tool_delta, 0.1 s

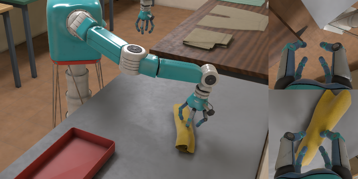R 240 783 1107, -23 97 1, -90 -21 39, 53, tips 0 -34 123, 32 0 122, 0 32 123, -33 0 123. L 75 704 1922, -1 100 0, -33 -1 -94, 52, tips 0 32 123, 33 0 123, 0 -33 123, -32 0 123. Base. Camera 849, 1 50 87, 100 -2 0

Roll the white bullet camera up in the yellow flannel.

R493480501500500500499t500500500i501500501m500500500r500500500 L501500500500500500499t500500500i500500500m500501500r500500500 B500500500
